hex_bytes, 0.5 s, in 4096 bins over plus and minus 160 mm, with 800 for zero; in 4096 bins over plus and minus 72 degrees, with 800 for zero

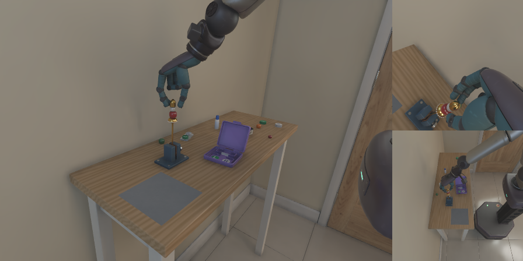R -54 140 582, 1 100 0, -94 1 35, 23, tips 15 28 125, 24 65 126, 6 66 125, -10 41 66, -21 39 59. Base. Camera 322, 2 35 94, 100 -5 0

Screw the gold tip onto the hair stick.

7F680E7F57FB800244C3F800800800800800800800800800800800800800800800800800800
